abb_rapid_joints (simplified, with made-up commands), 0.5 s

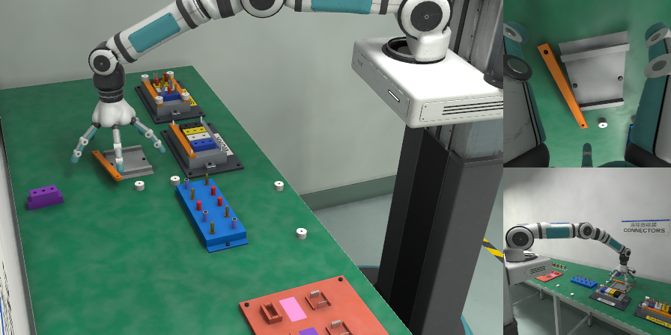R joints 17 80 42 5 62 -144, 741 -189 42, -3 9 -100, -56 82 9, 158, tips 0 -114 130, 108 -35 131, 66 91 132, -66 91 132, -109 -35 132. Torso joints 783. Base. Camera 797 1233 884, -23 -81 -53, -97 26 3
MoveAbsJ [17.2,80.1,41.6,5.1,61.7,-143.8], v10, fine, tool0;
g_MoveTo 158.1;
Set_thumb [0.0,-113.7,129.7];
Set_index [108.4,-35.2,131.4];
Set_middle [65.8,90.9,132.4];
Set_ring [-65.8,90.8,132.4];
Set_little [-108.5,-35.0,131.5];
Set_torso [783.4];
Set_base [0.0,0.0,0.0];

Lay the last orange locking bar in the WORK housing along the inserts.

MoveAbsJ [17.2,81.2,40.4,5.2,61.3,-143.8], v20, fine, tool0;
Set_thumb [0.0,-114.3,129.7];
Set_index [108.7,-35.3,131.0];
Set_middle [66.7,92.2,131.0];
Set_ring [-66.7,92.1,131.1];
Set_little [-108.3,-34.9,132.0];
Set_base [0.0,0.1,0.0];
